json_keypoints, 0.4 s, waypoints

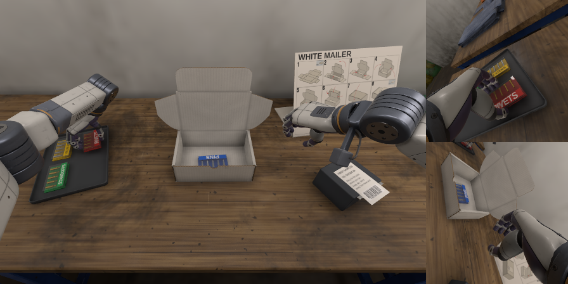R 527 -226 170, 34 -10 -93, 67 72 17, 36, tips 15 21 124, 21 72 125, 4 72 125, -13 73 122, -27 74 109. L 661 446 29, -1 3 -100, 35 -93 -3, 51, tips 15 -10 125, 21 -76 126, 4 -75 125, -12 -74 122, -28 -72 109. Base. Head 0 45. Camera 132 0 547, 71 0 -71, 0 -100 0
{"right": {"points": [485.7, -214.3, 282.7, 508.1, -246.2, 165.8, 545.4, -206.0, 175.2], "thumb": [15.2, 21.4, 124.0], "index": [21.1, 71.8, 125.3], "middle": [4.4, 72.3, 125.4], "ring": [-13.0, 73.2, 121.7], "little": [-27.1, 74.5, 109.2]}, "left": {"points": [661.9, 442.7, 148.9, 673.2, 413.3, 27.8, 648.1, 479.7, 30.2], "thumb": [15.5, -9.6, 124.6], "index": [20.7, -76.0, 125.6], "middle": [4.2, -75.3, 125.3], "ring": [-12.3, -74.5, 121.5], "little": [-27.7, -71.9, 109.3]}, "base": [0.0, 0.0, 0.000], "head": [0.000, 0.785]}

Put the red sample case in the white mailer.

{"right": {"points": [484.6, -214.4, 283.3, 507.2, -246.2, 166.5, 544.3, -206.2, 175.9], "thumb": [15.4, 21.6, 124.0], "index": [21.1, 71.7, 125.3], "middle": [4.4, 72.1, 125.3]}, "left": {"points": [661.0, 442.2, 172.9, 669.8, 419.9, 52.0, 649.8, 472.7, 54.0], "thumb": [15.7, -27.4, 122.8], "index": [20.5, -65.2, 124.0], "middle": [4.2, -68.7, 124.2], "ring": [-12.1, -72.4, 121.4], "little": [-27.6, -71.7, 109.3]}}
